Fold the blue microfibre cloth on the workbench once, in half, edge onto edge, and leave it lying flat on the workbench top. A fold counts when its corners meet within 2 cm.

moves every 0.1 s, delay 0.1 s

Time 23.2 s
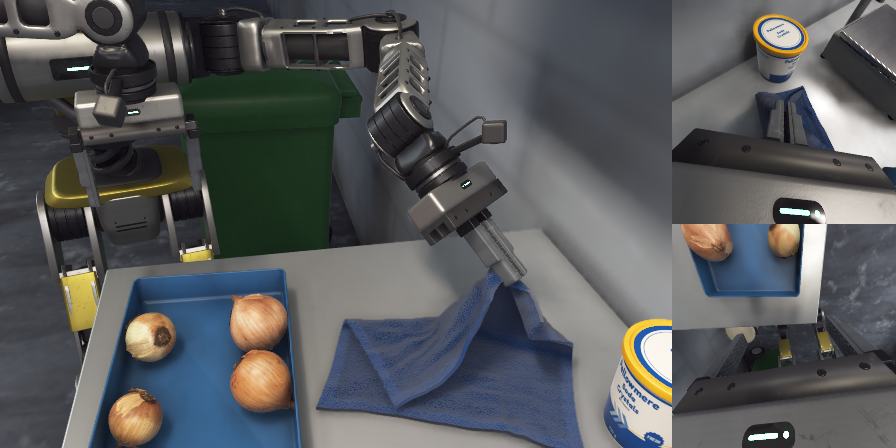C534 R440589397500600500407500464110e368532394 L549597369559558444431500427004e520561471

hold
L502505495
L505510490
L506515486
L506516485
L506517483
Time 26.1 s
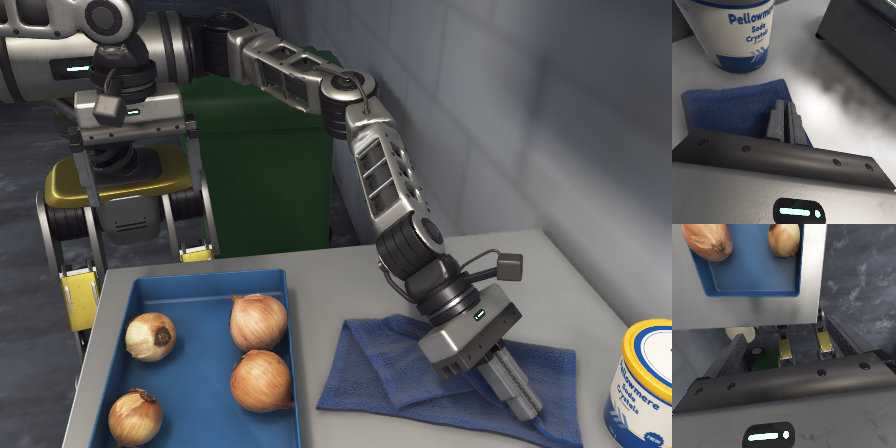C534 R440589397500600500407500464110e368532394 L552623344559558444431500427004e503576443

hold
L500500500500500500522
hold
L500499500
hold
L500497500
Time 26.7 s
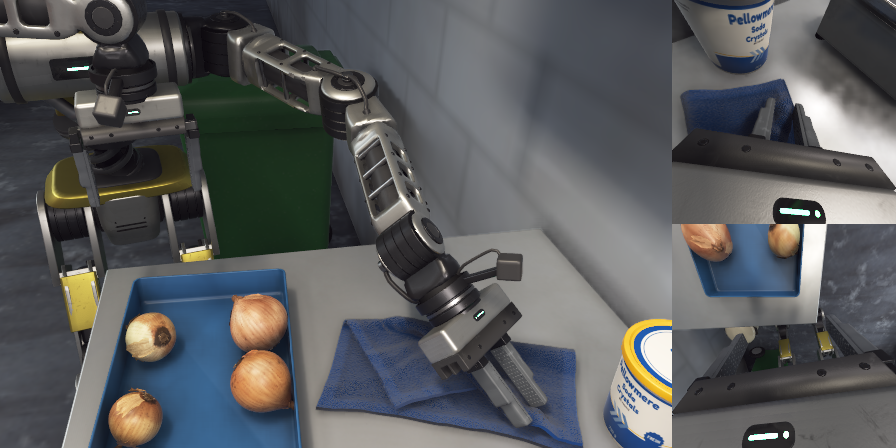C534 R440589397500600500407500464110e368532394 L552622344559558444431500427026e503576443

L500493500
L499484501
L496473504
L491472507501500501514
Re499500500 L487485510502501501500e510485511
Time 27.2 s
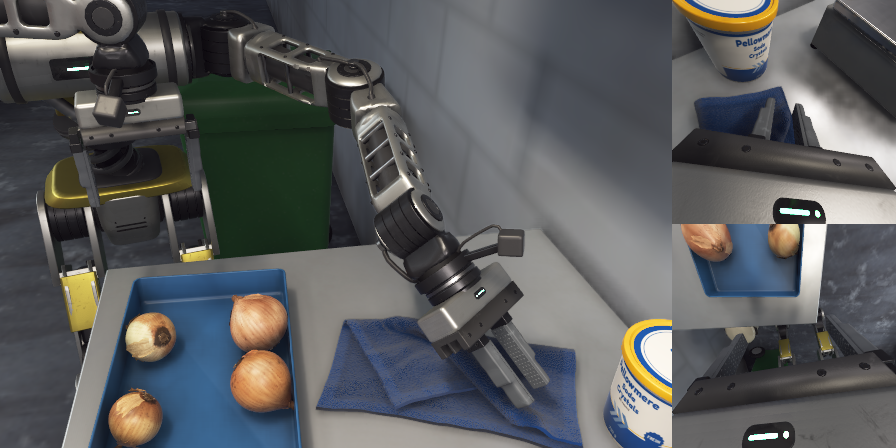C534 R440589397500600500407500464110e368532394 L551616345559558444431500427026e506572445

L481497511505503503500
L474501512509505505500
L467500512512507508500
L462500513515510510500
L458500513517512512500
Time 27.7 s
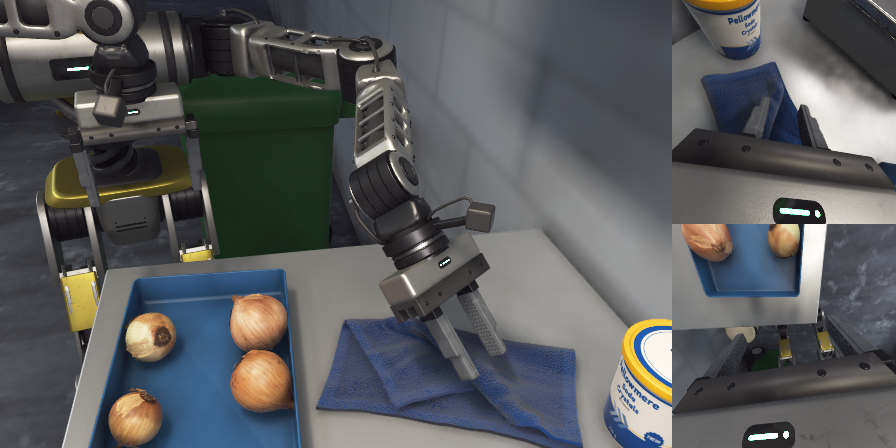C534 R440589397500600500407500464110e368532394 L537612351548572449425503434040e510566451

L457500512517513513500
L458501511515513513500
L463501510513513512500
L473500507510510509500
L487500503
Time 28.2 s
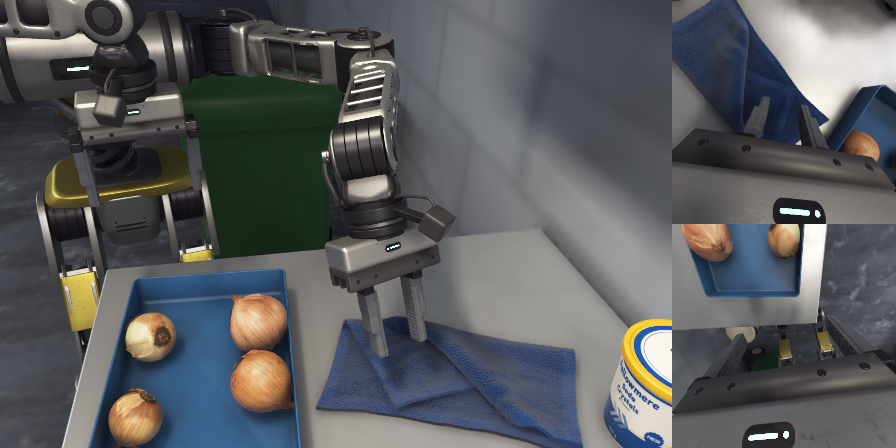C534 R440589397500600500407500464110e368532394 L516612358519591464411501455040e509563450

L497500501501501501500
hold
hold
hold
L503509494500501500488
L506518489500503500500
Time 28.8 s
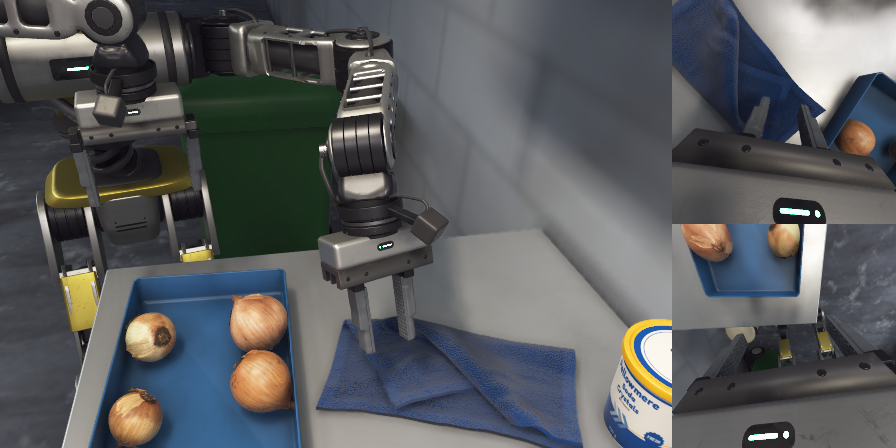C534 R440589397500600500407500464110e368532394 L514612358516593466410500457040e508562449

L507523486500504500500
L507522487500504500500
L504519491500503500500
L502515495
L501510498
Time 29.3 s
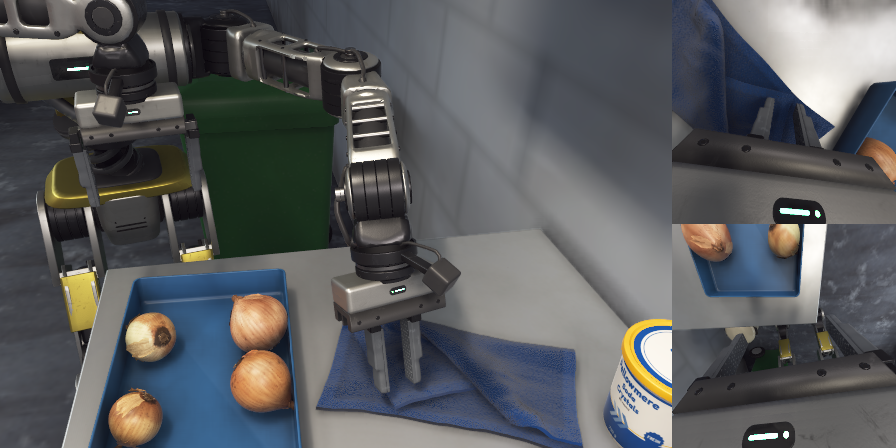C534 R440589397500600500407500464110e368532394 L517623352514593465407500462028e503569443

L500506500500500500491
L500503501
L500501501500500500482
hold
L500500499500500500495
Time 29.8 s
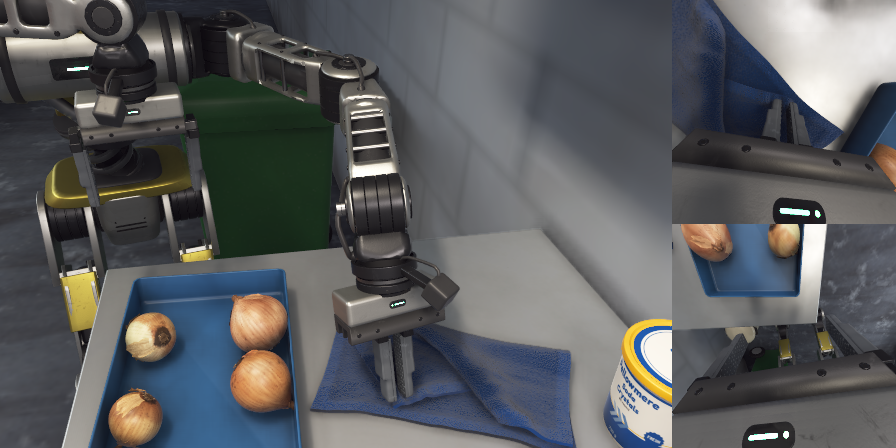C534 R440589397500600500407500464110e368532394 L517626352514593465407500463009e503570443

L500500500500500500495
hold
hold
hold
L500500499500500500490
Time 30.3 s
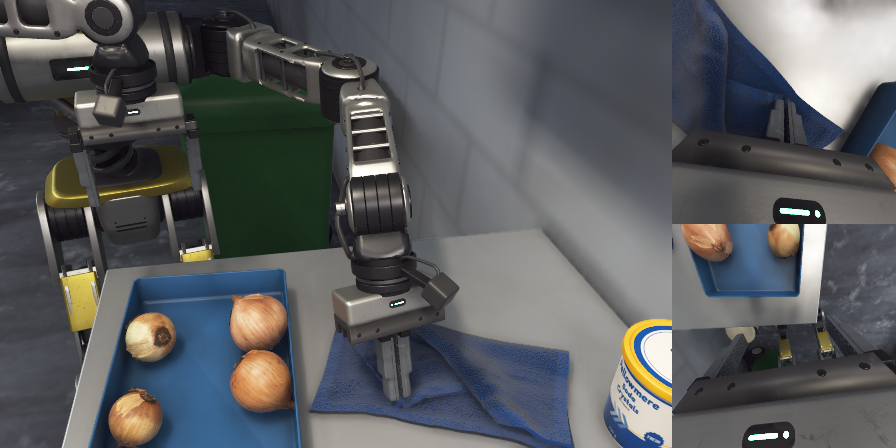C534 R440589397500600500407500464110e368532394 L517626352514593465407500463004e503570443

hold
hold
hold
L500492501
L499484501500501500500
L498480503501503500500
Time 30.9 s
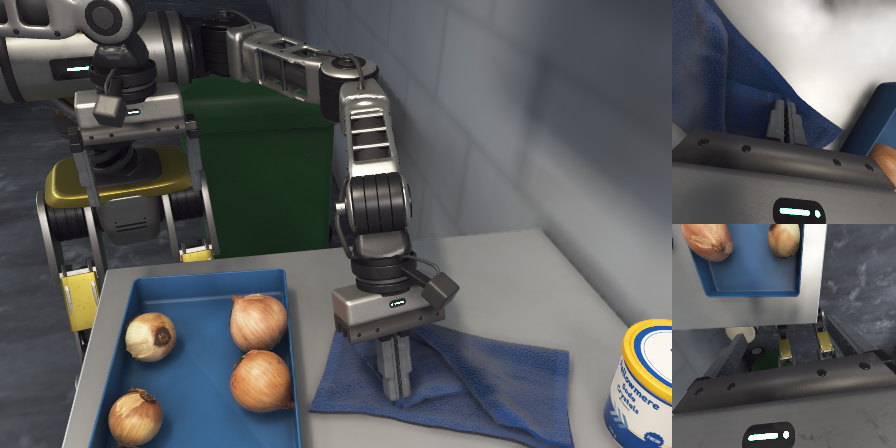C534 R440589397500600500407500464110e368532394 L517624352514593465407500463003e503569443

L495481504502505500500
L489482504503510500500
L481485505505515501500
L476491503505518501500
L475498501505519501500
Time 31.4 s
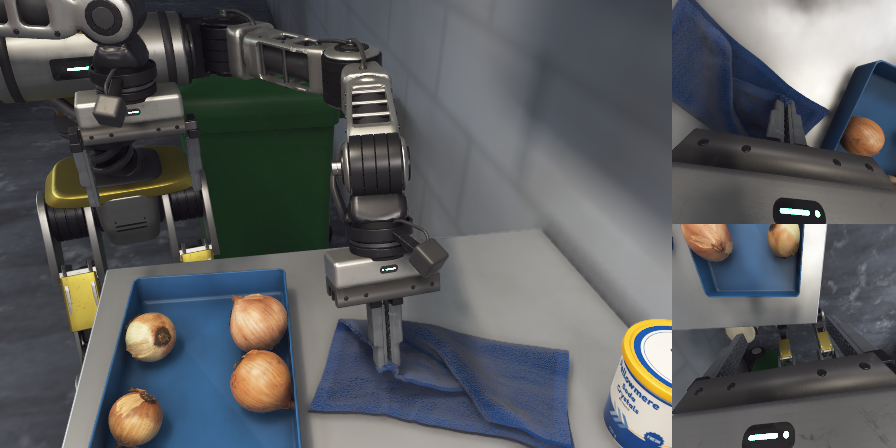C534 R440589397500600500407500464110e368532394 L512614354508594468403501477003e504565444

L477505499505518502500
L480509497504516502500
L484510496502512501500
L489509497501507501500
L494505498500504501500
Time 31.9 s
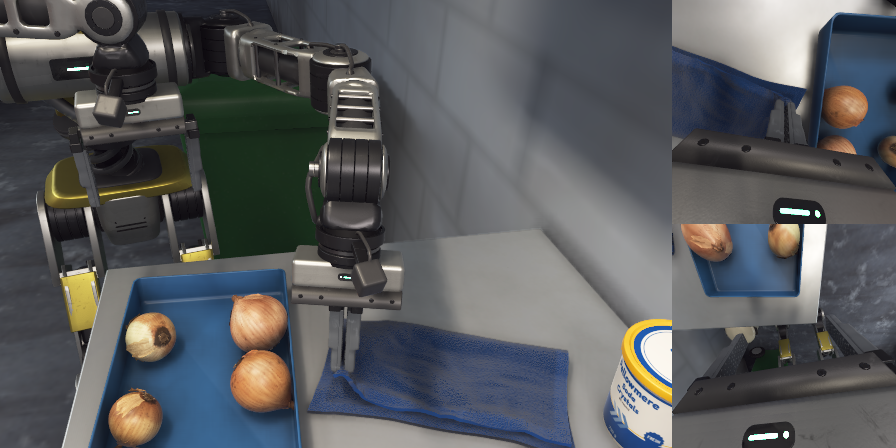C534 R440589397500600500407500464110e368532394 L500617353497597474400499507003e499566439

L498502499
hold
hold
L497503497
L494505493499500499500
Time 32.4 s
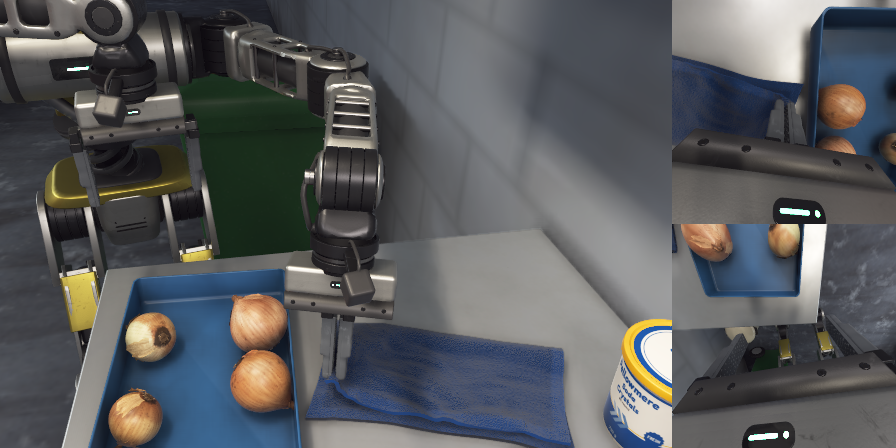C534 R440589397500600500407500464110e368532394 L499618352495597474401498511003e499567439

L493509492
L495511494
L497511496499500500500
L498510497
L499506499
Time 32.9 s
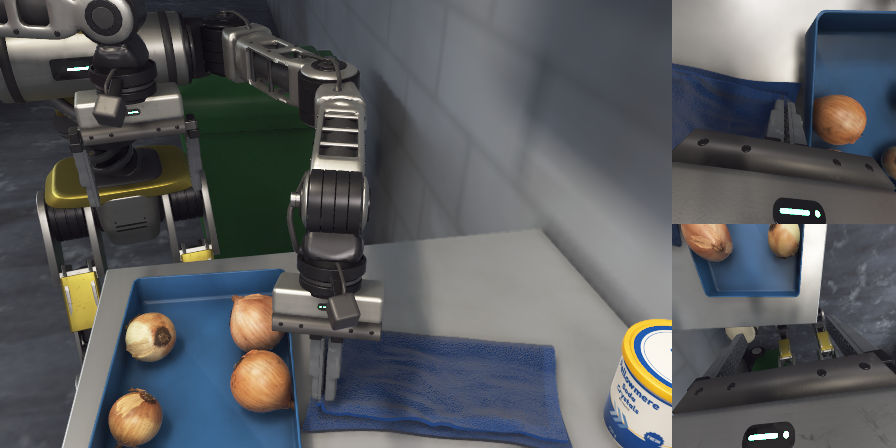C534 R440589397500600500407500464110e368532394 L496623349496596473401499510003e496569436

L499502499
hold
hold
L501494502
L503487504
L504482506
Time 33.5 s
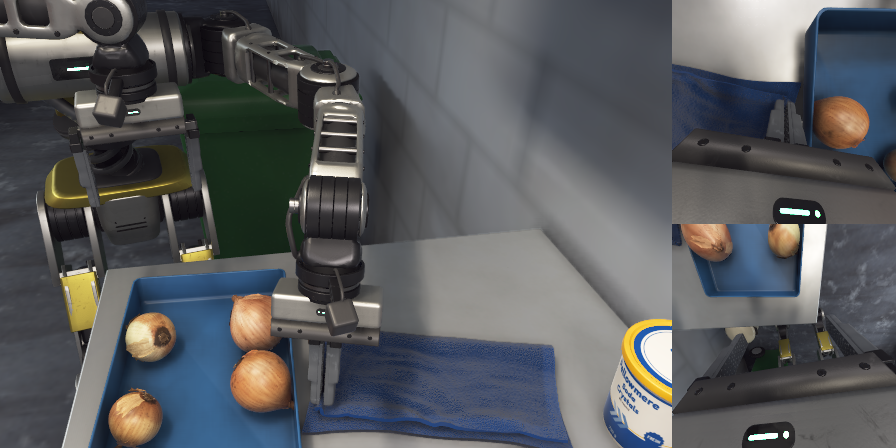C534 R440589397500600500407500464110e368532394 L496624349496596473401499510003e496570436

L505481507
L507481508
L508480509
L508481508
L507482506
